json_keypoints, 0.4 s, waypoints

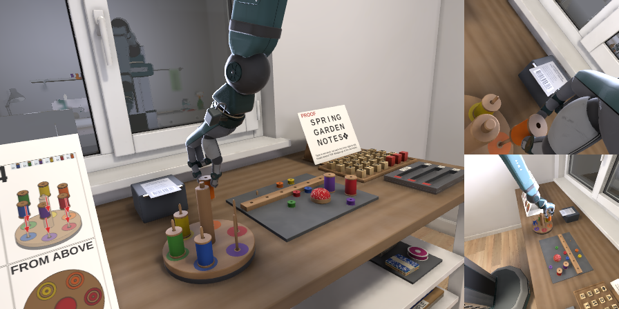R 608 245 130, 0 0 -100, 92 39 0, 13, tips 15 27 124, 15 67 125, 6 44 63. Base. Camera 97 427 323, 87 -42 -26, -45 -89 -9
{"arm": {"points": [607.7, 244.9, 250.0, 592.7, 238.6, 129.9, 623.3, 251.4, 130.0], "thumb": [15.1, 27.4, 124.2], "index": [15.5, 66.8, 125.2], "middle": [6.1, 44.2, 62.7]}, "base": [0.0, 0.0, 0.000]}

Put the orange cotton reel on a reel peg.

{"arm": {"points": [607.7, 244.7, 200.6, 598.6, 240.8, 80.6, 617.0, 248.5, 80.6], "thumb": [16.1, 39.1, 121.5], "index": [17.2, 56.1, 122.4], "middle": [6.1, 44.3, 62.6]}}
